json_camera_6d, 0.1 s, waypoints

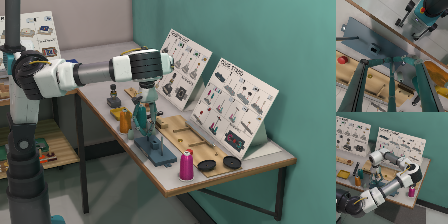R -79 85 2187, 0 91 42, -46 -37 81, 7, tips 0 -7 199, 9 6 199, -9 7 199. Base. Camera 1037, 0 -91 -41
{"arm": {"position": [-0.079, 0.085, 2.187], "rotation": [-0.890, 0.192, -0.414, -0.456, -0.370, 0.810], "gripper": 0.007, "thumb": [0.000, -0.007, 0.199], "index": [0.009, 0.006, 0.199], "middle": [-0.009, 0.007, 0.199]}, "base": [0.000, 0.000, 0.000]}

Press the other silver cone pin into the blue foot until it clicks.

{"arm": {"position": [-0.079, 0.086, 2.188], "rotation": [-0.890, 0.192, -0.414, -0.456, -0.370, 0.809], "gripper": 0.017, "thumb": [0.000, -0.014, 0.199], "index": [0.013, 0.008, 0.199], "middle": [-0.012, 0.008, 0.199]}, "base": [-0.001, 0.000, 0.000]}
